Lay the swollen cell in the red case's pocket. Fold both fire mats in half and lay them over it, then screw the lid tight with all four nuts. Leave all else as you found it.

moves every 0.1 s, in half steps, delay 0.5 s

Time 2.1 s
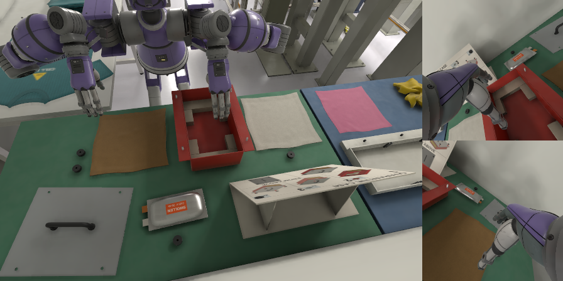C557 R412626370500600500518500402096t515488623i521606624m504606625r487607622e340612398 L506625368500600500482500598096t515512623i521394624m504394625r487393622e561606429

hold
R500494500e500498500 L500494500e498506494
R500480500e508496494 L500480500e493510485
R500464500e511486491 L500464500e488504481
R500450500e514472492 L500450500499500498500e485494481
R500442500498500501500e511462494 L500442500e482484481
R500444503e511460494 L498444501500500500500e482482483
R500450500500500500500e509462498 L498448501e483482485
R502462499e502466503 L502462499e484486489
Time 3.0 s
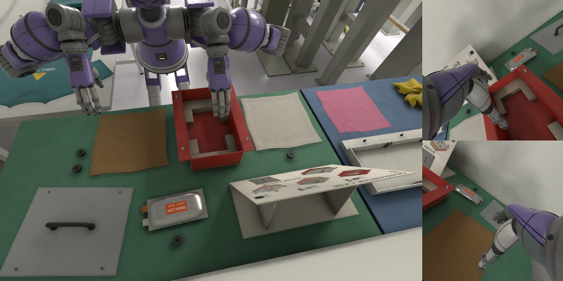C557 R412621370500600500518500402096t515488623i521606624m504606625r487607622e342611397 L506621368500600500482500598096t515512623i521394624m504394625r487393622e560607427

R502480499e499478506 L500482497e485500491
Re500494503 L499498498502500499500e492510493
R499502498 L500502500e492508493
hold
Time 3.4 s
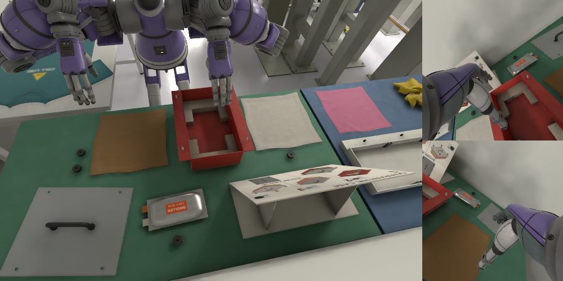C557 R412611370500600499518499402096t515488623i521606624m504606625r487607622e344604396 L506610368500600499482501598096t515512623i521394624m504394625r487393622e557604424

L500498500
hold
R501498502502500499500
R507500502505500496500
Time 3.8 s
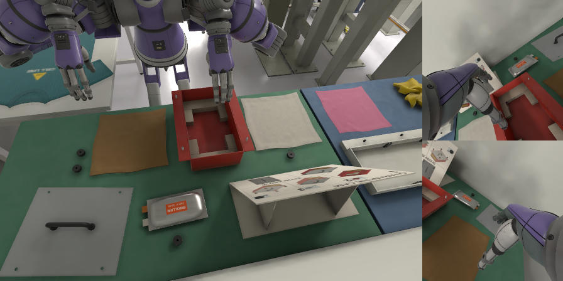C557 R412608370500600500518500402096t515488623i521606624m504606625r487607622e344600397 L506607368500600500482500598096t515512623i521394624m504394625r487393622e554604422

R518504504507498492500
R531506507512498486500e505504494
R541506511517498477500e505502496
R552506515525498470500e506502495
R563504522533498464500e508504494
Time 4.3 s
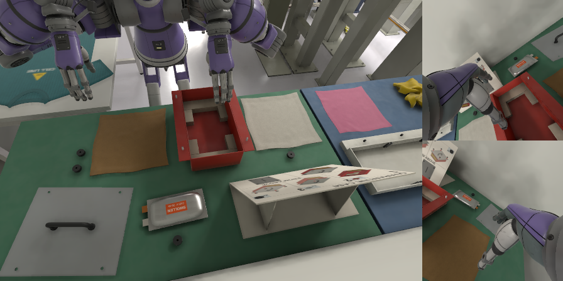C557 R412607370501600500518500402096t515488623i521606624m504606625r487607622e344600397 L506607368500600500482500598096t515512623i521394624m504394625r487393622e554604422

R573498529540500457500e509508493
R583490535550504451500e511508491
R585478535560506446500e515510491
R590462534570510443500e513512490
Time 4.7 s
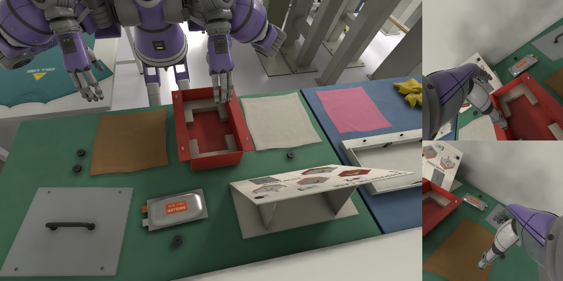C557 R420609372513599510520508402096t515488623i521606624m504606625r487607622e345600396 L506607368500600500482500598096t515512623i521394624m504394625r487393622e554604422

R590444531580516440500e513516490
R583424519591522442500e519514488
R578408500603524440500e519516488
R568398473614528442500e517516489
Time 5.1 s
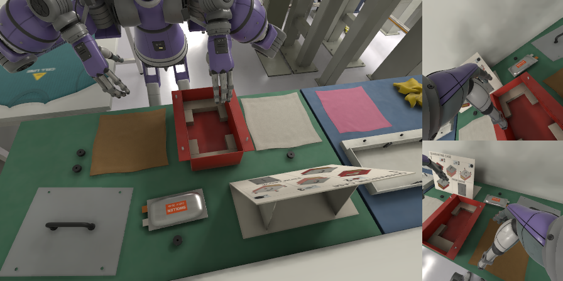C557 R439606380546577543526535410096t515488623i521606624m504606625r487607622e348602393 L506607368500600500482500598096t515512623i521394624m504394625r487393622e554604422

R553394441627530445500e517516489
R539394404638532446500e521520488
R527412368646534450500e526522488
R533446353649528460500e534508481
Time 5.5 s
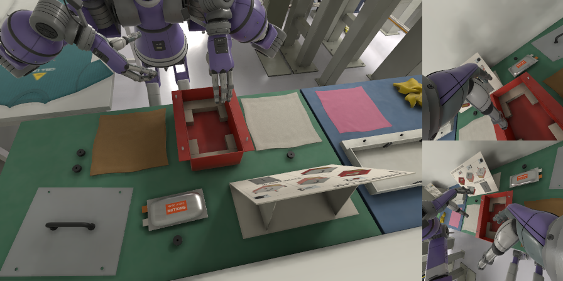C557 R456592386572524565536567435096t515488623i521606624m504606625r487607622e351604391 L506607368500600500482500598096t515512623i521394624m504394625r487393622e554604422

R564484377643518475500e544478471
R592504413635508489500e554448466
R588500434637508487500e552436470
R565492440639512481500
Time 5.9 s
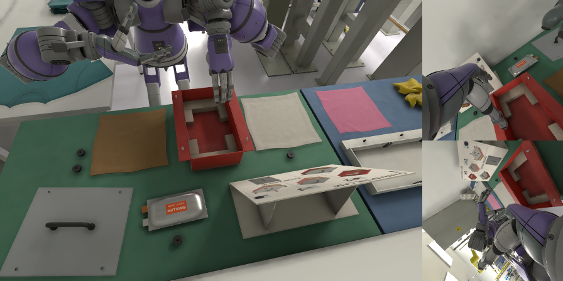C557 R467565366575438521563578507096t515488623i521606624m504606625r487607622e357608388 L506607368500600500482500598096t515512623i521394624m504394625r487393622e554604422

R543502441637518477500
R531516448631522477500
R525534460630526478500
R520552474627530480500e536446495
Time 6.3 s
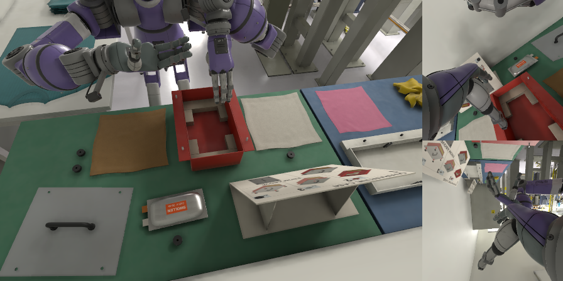C557 R480563344567439457573540556096t515488623i521606624m504606625r487607622e365604383 L506607368500600500482500598096t515512623i521394624m504394625r487393622e554604422

R511564489616534483500e533448497
R501570502607540485500e531450501 Le501498502
R490574510601546490500e530454502
R476568508585550495500e527466502
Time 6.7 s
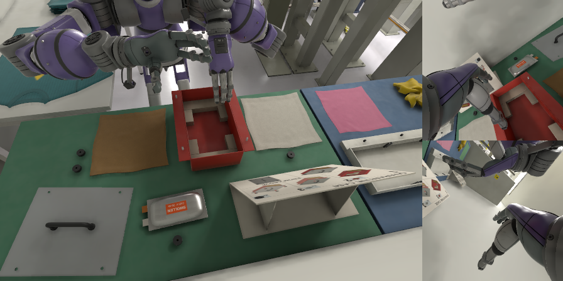C557 R488566330551496414581469550096t515488623i521606624m504606625r487607622e373592379 L506607368500600500482500598096t515512623i521394624m504394625r487393622e554604422

R461562502571550500500
R453556498558546503500
R450548501552544505500
R453542508546540507500e509502498
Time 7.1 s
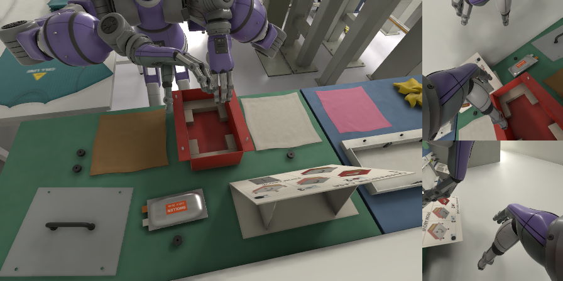C557 R490582329533560427580441488096t515488623i521606624m504606625r487607622e380582378 L506607368500600500482500598096t515512623i521394624m504394625r487393622e554604422

R457538516540534509500e510506497
R462532517535530509500e509502498
R468526517529526508500e509502498
R471520518525522509500e509502498
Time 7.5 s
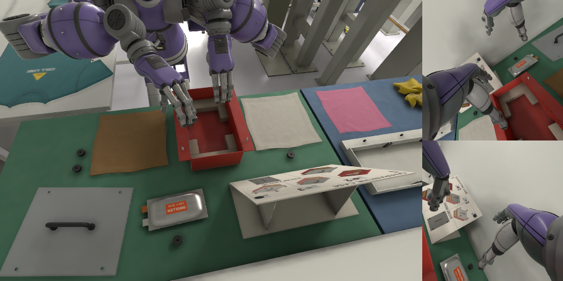C557 R480596330513589457566460436096t515488623i521606624m504606625r487607622e384578379 L506607368500600500482500598096t515512623i521394624m504394625r487393622e554604422

R477516516521516507500
R484510512515512506500
R491506507508506504500
R495504504504502502500
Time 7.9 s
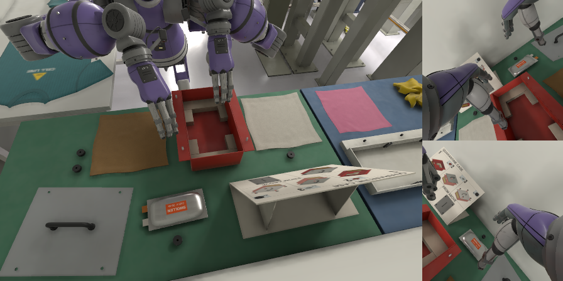C557 R470605335500599484547486413096t515488623i521606624m504606625r487607622e387579378 L506607368500600500482500598096t515512623i521394624m504394625r487393622e554604422

hold
R500500500
hold
hold
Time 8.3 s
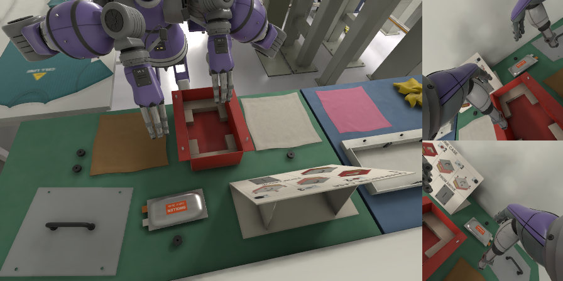C557 R467607338495600496539498408096t515488623i521606624m504606625r487607622e387579378 L506607368500600500482500598096t515512623i521394624m504394625r487393622e554604422

Rt500499500i500502500
Rt500493497i500508496m500504498r500502499
Rt500485492i500517490m500513492r500509495
Rt501481488i500521485m500519487r500517489
Rt498484488i500517487m500518487r500517488
Rt499491491i500510490m500511491
Rt500496494i500504495r500508493
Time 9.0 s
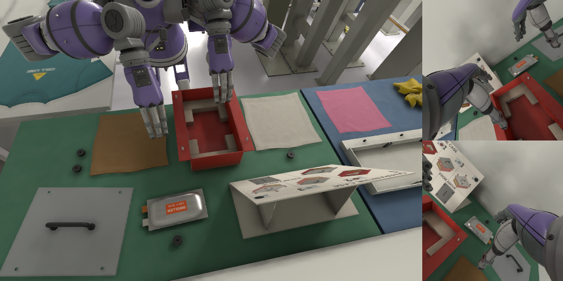C557 R466608338495600497539499408096t515486622i521607624m504607625r487607621e387579378 L506607368500600500482500598096t515512623i521394624m504394625r487393622e554604422

Rm500502498
Rt500499499
B503502495
B512507482
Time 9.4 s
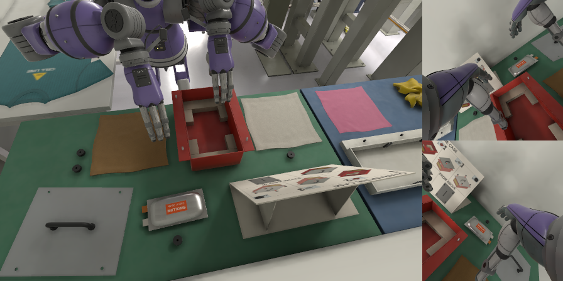C557 R466608338495600497539499408096t514465609i521628609m504629610r487626609e387579378 L506607368500600500482500598096t515512623i521394624m504394625r487393622e554604422

B525513464
B536519448
B543522438
B542522438
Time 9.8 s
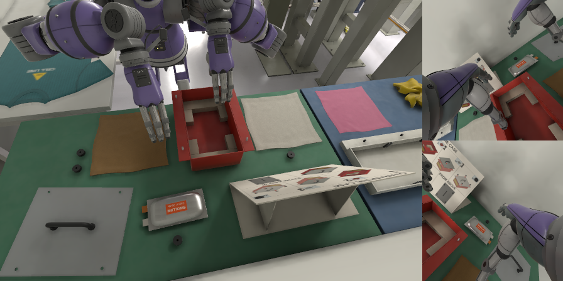C557 R466608338495600496539499408096t515464606i521630607m504630608r487631605e387579378 L506607368500600500482500598096t515512623i521394624m504394625r487393622e554604422

B537520445
B527515459
B514507480
hold
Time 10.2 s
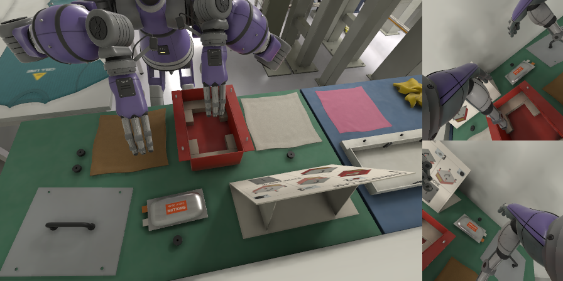C557 R458607327495600497528499404096t515463606i521630607m504631608r487631605e384579375 L501607351500600500494500600096t515512623i521394624m504394625r487393622e555604404

hold
hold
hold
hold
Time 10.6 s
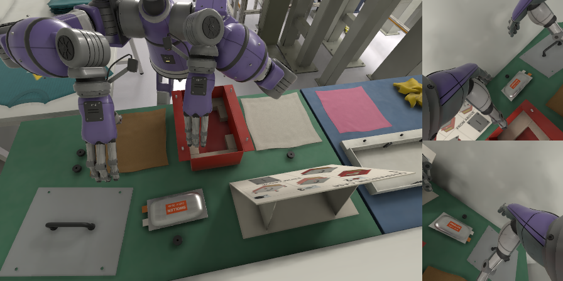C557 R445608312494600498514499401096t515463606i521630607m504631608r487631605e379579372 L492607331500600500508500600096t515512623i521394624m504394625r487393622e552604373

hold
hold
hold
hold
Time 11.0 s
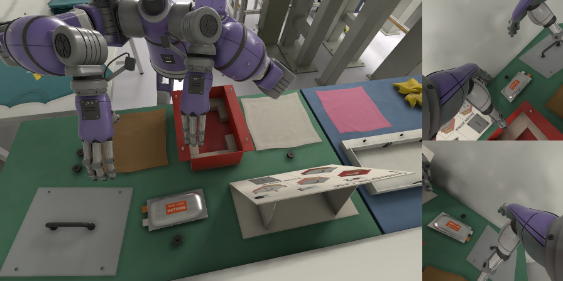C557 R445607313494600498514499401096t515463606i521630607m504631608r487631605e379579372 L491607332500600500508500600096t515512623i521394624m504394625r487393622e551604372

R508508494t500504504i500496504m500496504r500496504 L509504498500504500500
R520516490500498500500t500510508i500491508m500490508r500490508 L520506497500506500500e526496520
R537530479t501511509i500488510m500488510r500488510 L538512493500512500500e550488542
R551540471500496503500t501509507i500494504m500494504r500494504 L553518490500518500500e563484558
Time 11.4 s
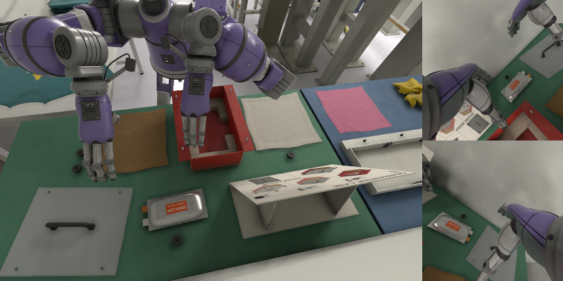C557 R445608313494600498514499401096t515463606i521630607m504631608r487631605e379579372 L491607331500600500508500600096t515512623i521394624m504394625r487393622e551604372

R568556460500494503500t500506504i500494503m500495503r500495503 L570526486500524500500e568494571
R580570453498494501500t500503502i500495503m500497501 L582530485501526502500
R584576452498494501500t500493496i500500501m500498502r500499501 L586530484500528503500
R583584453498494501500t500498499i500500501m500499501r500499501 L585528485498528501500
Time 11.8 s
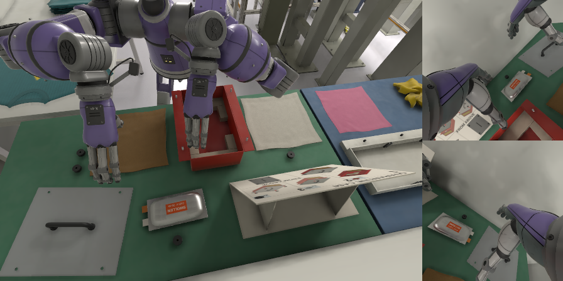C557 R449611311494600498515499401096t515472613i521621615m504622616r487622612e382580370 L495608331501600500513500599096t515512623i521394624m504394625r487393622e556603376

R568592460t500501501 L574524488500524500500
R552604470497496500500t500503501e564550494 L563522489500522500500
R532608480t500505502i500497501m500498500e542552498 L545518490500516500500
R520612487t500500499i500499500m500500501e527556502 L535512493500512500500e508504517
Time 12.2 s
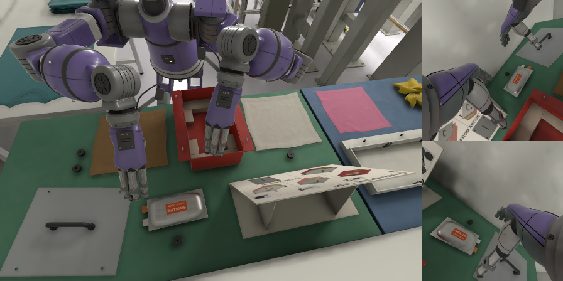C557 R462622303493600498519499402096t515477617i521615618m504617618r487617615e393584366 L508613328500600501528499596096t515512623i521394624m504394625r487393622e567603387

R508604494t501500500i500501499m500501500 L522508496500508500500
R502584499t500499500m500501500 L513506497
R498560501t501500501i500501500 L509502498500502500500
R498540501t499500500 L506502501
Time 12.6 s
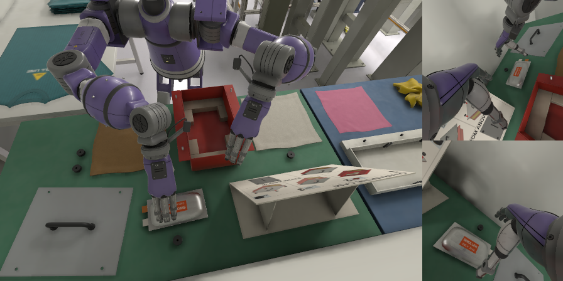C557 R475642295492600498522500402096t515477617i521616618m504616619r488617616e410594363 L523618325500600500545500589096t515512623i521394624m504394625r487393622e574603399

R500520500
hold
hold
R500500500
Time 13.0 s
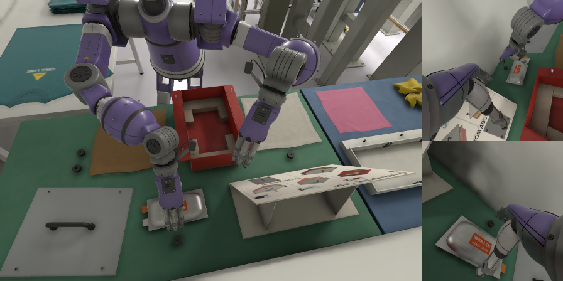C557 R477662294492600497522499402096t516477617i521616618m504617620r488616616e414605364 L527620324500600500549500587096t515512623i521394624m504394625r487393622e575604401

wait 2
R498508501
R496518501
R494530502501500502500
R494538502
R497540502 L502500499
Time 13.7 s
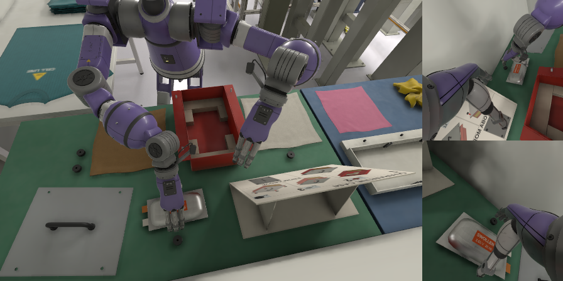C557 R477665294492600497522499402096t515478617i521616618m504617620r488616616e414608364 L528620325500600500549500587096t515512623i521394624m504394625r487393622e576604402

R497536502e502530506
R498530501
R500524500
R500516500
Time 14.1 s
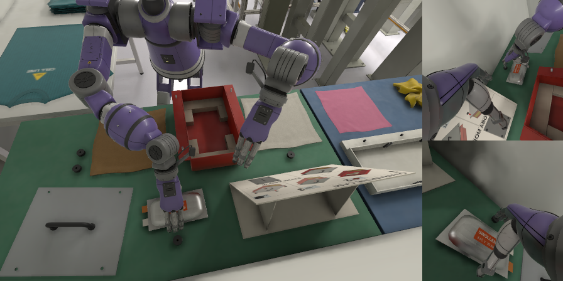C557 R476670294492600497522499402096t515478617i521616618m504617620r488616616e414610365 L528620325500600500549500587096t515512623i521394624m504394625r487393622e576604402

R500510500
hold
hold
hold
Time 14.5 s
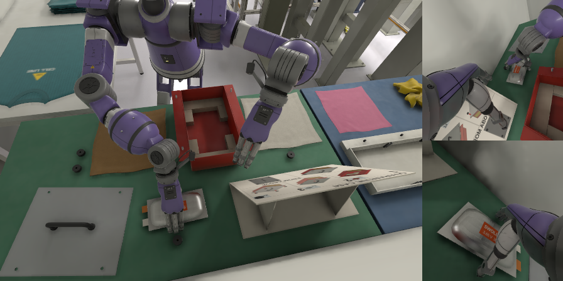C557 R475677295491600497522499402096t515478617i521616618m504617620r488616616e415615366 L528620324500600500549500587096t515512623i521394624m504394625r487393622e576604402

hold
hold
R500502500
R500504500
R500506500
R500504500
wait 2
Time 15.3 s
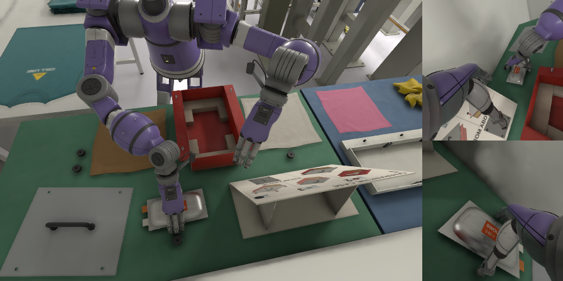C557 R475678295491600497522499402096t515478617i521616618m504617620r488616616e415617366 L528620324500600500549500587096t515512623i521394624m504394625r487393622e576604402

hold
hold
hold
R500502500
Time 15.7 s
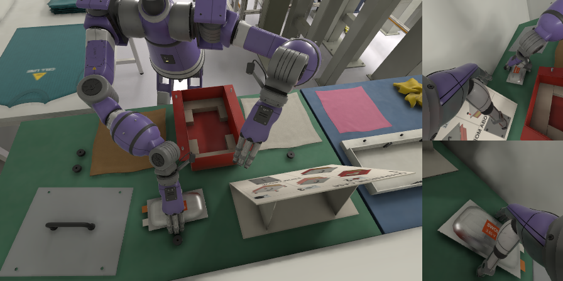C557 R475679295491600497522499402096t515478617i521616618m504617620r488616616e416617366 L528620324500600500549500587096t515512623i521394624m504394625r487393622e576604402

R500504500
R500506500
R500506500
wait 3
Rt501500500
hold
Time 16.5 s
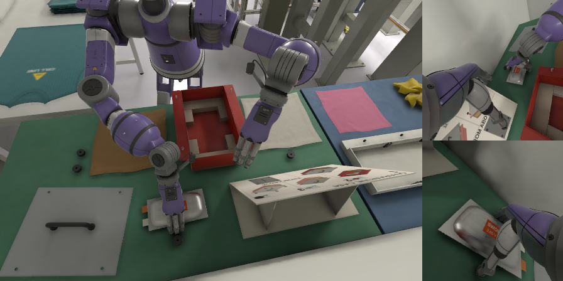C557 R475680295491600497522499402096t515478617i521616618m504617619r488616616e416618367 L528620324500600500549500587096t515512623i521394624m504394625r487393622e576604402

hold
Rt500505503i500493504m500495503r500495503
hold
Ri500493504m500494503r500495503
Ri500492504m500493504r500496503
Rt501505502i500492503r500496503
Rt501507503i500491503m501492503r500495502
Rm501491503r500493501
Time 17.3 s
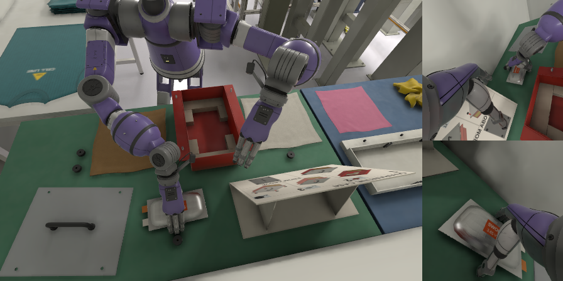C557 R475680295492600497522499402096t515478618i521615619m504616620r488615617e416618367 L528620324500600500549500587096t515512623i521394624m504394625r487393622e576604402

Rt500505503i500496502m500490503
Rt500506503r500496500
Rt500508503m500490502r500496500
Rt500509503i500496502r500501500
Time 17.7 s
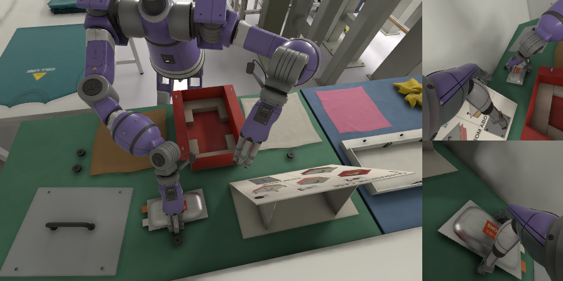C557 R476679294492600496522498402096t515482620i521608623m503615623r488608621e416617366 L528620325500600500549500587096t515512623i521394624m504394625r487393622e576604402

Rr500501500
Ri500495502
Ri501500500
Rt500503501
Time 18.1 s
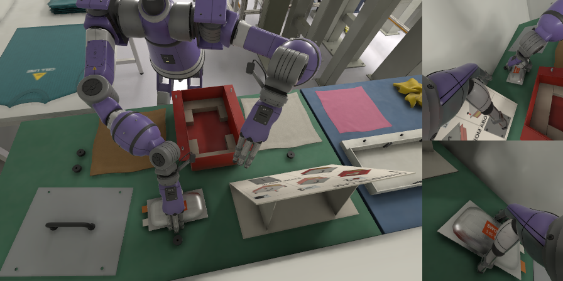C557 R476679294492600496522498402096t515483621i521606624m503613624r488602622e416617366 L528620325500600500549500587096t515512623i521394624m504394625r487393622e576604402

Rt500506502i500498501m501497501
Rt500515504i500492502m501494501r500498500
Rt501524505i500488503m501491501r500497501
Rt501526505i500487503r500496501
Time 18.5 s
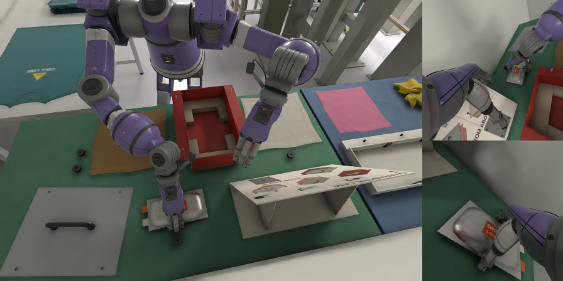C557 R476679294492600496522498402096t515485622i521606624m503611624r488603622e416617366 L528620325500600500549500587096t515512623i521394624m504394625r487393622e576604402

R497510502i500487504
Rm500497501
R498510501
R498508501501498502500r500496501
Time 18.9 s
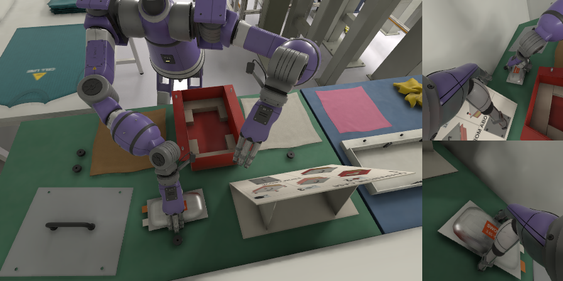C557 R476679294492600496522498402096t514486622i521605624m504610624r488603621e416617366 L528620325500600500549500587096t515512623i521394624m504394625r487393622e576604402

hold
R496506501502494499500
R492506503502490499500
R489506506501482502500
R486506505501472502500t496521504i500485504
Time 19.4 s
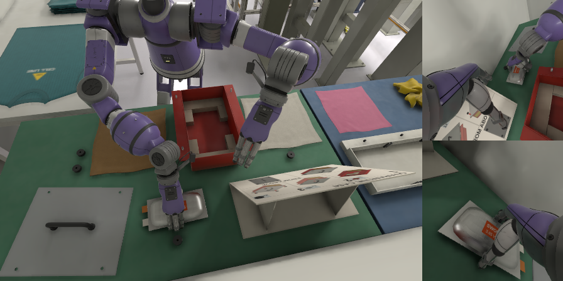C557 R476679295492600497522498402096t515489623i521605625m504606624r488603622e416617366 L528620325500600500549500587096t515512623i521394624m504394625r487393622e576604402

R482506506500466500500t494519503i500484504r501495501
R481508508500462500500t492519503i501483504
R481508508500462500500
R479506506500462500500t492520503
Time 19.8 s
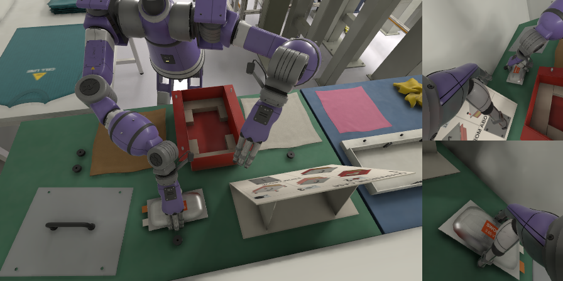C557 R475679295492600496527499404096t518490624i521606624m504605625r487603622e413617366 L528620324500600500549500587096t515512623i521394624m504394625r487393622e576604402

R478508507500460500500e466498501
R476508506501460502500
R476506506500460500500t492519503
R476508506500460500500
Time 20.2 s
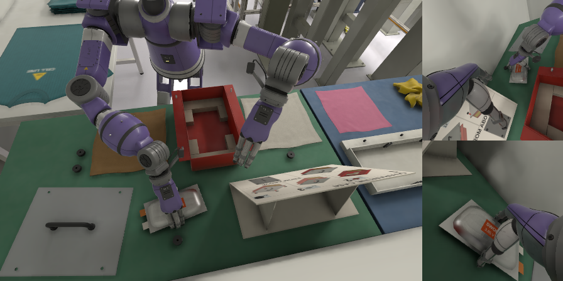C557 R473679296493600495549499413096t518490624i521606624m504604625r488602622e405618366 L528620325500600500549500587096t515512623i521394624m504394625r487393622e576604402

R478508507500460500500
R478506507500460500500
R481506508500460500500
R481506508500460500500
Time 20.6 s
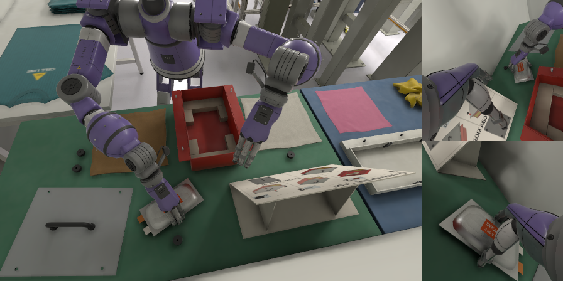C557 R470679298494600494568499426096t517490624i521605624m504605625r488602622e401617366 L528620325500600500549500587096t515512623i521394624m504394625r487393622e576604402

R479506506500460500500
R479506506500460500500
R482506506500462500500
R485506507500466500500t497519503
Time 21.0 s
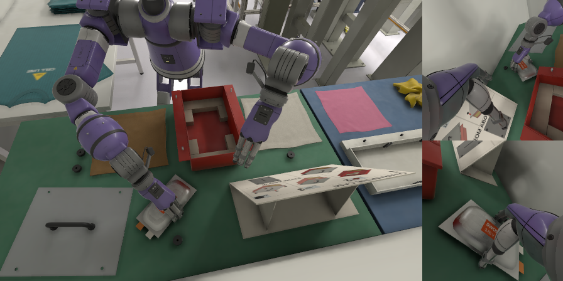C557 R466679299497600492587499450096t514490624i521605624m504605625r488602622e397619367 L528620325500600500549500587096t515512623i521394624m504394625r487393622e575604402

R486506505500474500500
R490506503500480500500
hold
R496506501501494502500
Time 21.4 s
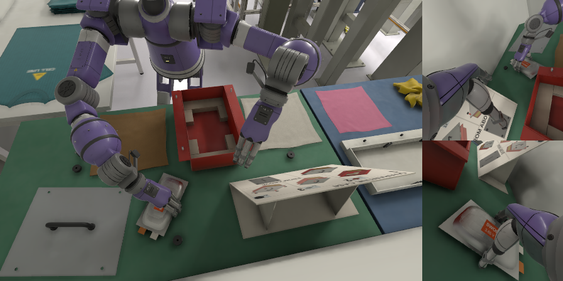C557 R463679300499600491596499472096t514490624i521605624m504604625r488603622e398620368 L528620325500600500549500587096t515512623i521394624m504394625r487393622e575604402

hold
R496506501500496500500
hold
hold
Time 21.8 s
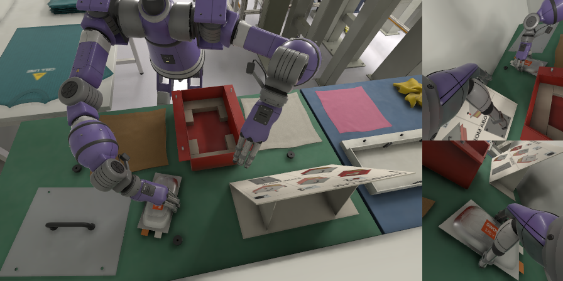C557 R461679301501600491600499491096t514490624i521605624m504604625r488602622e401621368 L528620325500600500549500587096t515512623i521394624m504394625r487393622e576604402

R500500500500500500500
hold
Rt498518503m500497500r501496501
hold
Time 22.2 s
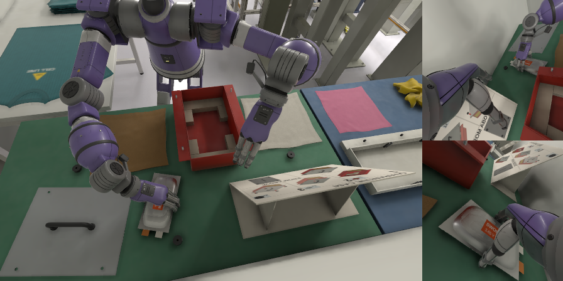C557 R460679301501600491600499492096t514490624i521605624m503605625r488602622e401621367 L528620324500600500549500587096t515512623i521394624m504394625r487393622e576604402

R499502498t499511502i500491502m500499500r500497500
R497504500500498500500t500502500i500499500m500501500r500499500
R496506501t500499500i500501499m500502500r500501500
Ri500502499m500503500r500502500
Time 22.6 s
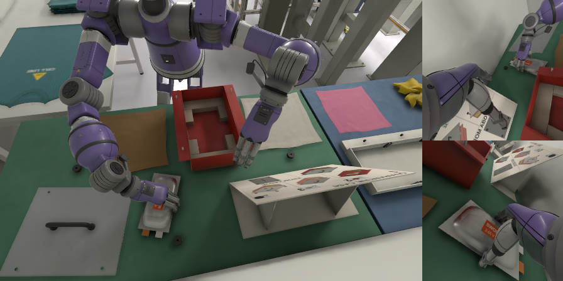C557 R460679301500600491600499492096t514490623i521605624m504603625r488603622e401621367 L528620324500600500549500587096t515512623i521394624m504394625r487393622e575604402

R496506501501498502500t499498499i500502499m500503500r500502500
Rt500498499i500502499m500504500r500502500
Rt500491496i500507495m500509497r500507497
Rt499485492i500513491m501514493r500510494
R501504502t499486492i500510494m501514493r500509495
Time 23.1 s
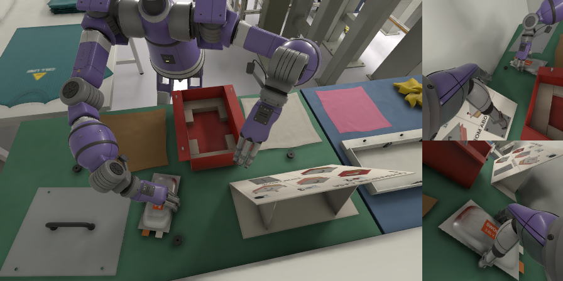C557 R460679301501600491600499492096t514489623i521606624m504604624r488604622e401621368 L528620324500600500549500587096t515512623i521394624m504394625r487393622e576604402

R503500500500500500500t499495496i500504498m500505497
Rt501502501i500498502m500499501
Rt505503502i500496503m500497502
R500498500t500503501
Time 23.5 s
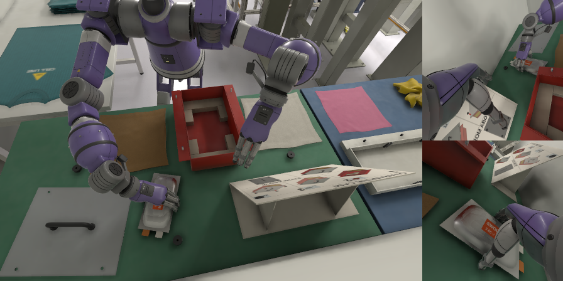C557 R460679301501600491600499493096t514486622i521610621m504608624r488608621e401621367 L528620324500600500549500587096t515512623i521394624m504394625r487393622e575604402

R500494500t500502500
R500488500m500499500
R498480501
R500470500
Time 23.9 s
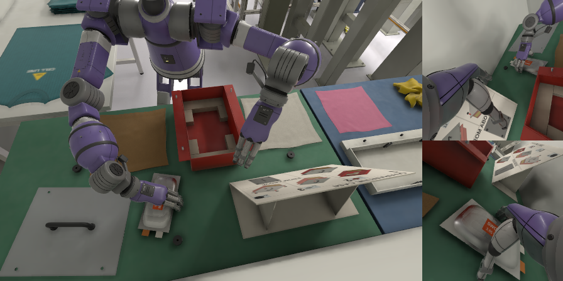C557 R460679301500600491600499493096t514475617i521618617m504618619r488617616e401621368 L528620324500600500549500587096t515512623i521394624m504394625r487393622e576604402

R500456500
R500444500
R500430500
R500420500 L497500500
